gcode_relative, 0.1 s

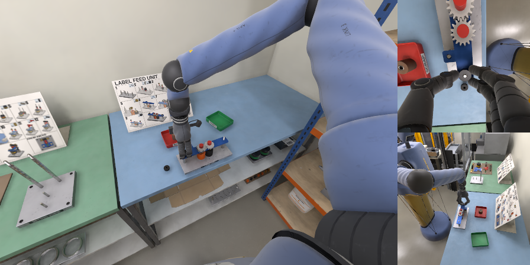R 603 -112 105, 0 1 -100, -100 4 0, 19, tips 0 -21 176, 15 20 178, -15 21 178. Base. Camera 134 -31 674, 68 -23 -70, -32 -95 0

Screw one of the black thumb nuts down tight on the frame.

G91 G1 X-0.1 Y-0.4 Z0.0 A-0.2 B0.1 C-10.2 S4.5
